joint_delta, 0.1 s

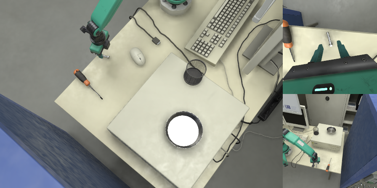R joints 55 35 97 49 -118, 283 -401 60, 0 0 -100, -89 45 0, 46. Camera 903 -245 1289, -30 1 -96, 10 99 -2

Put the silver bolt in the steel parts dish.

R501530507461497500
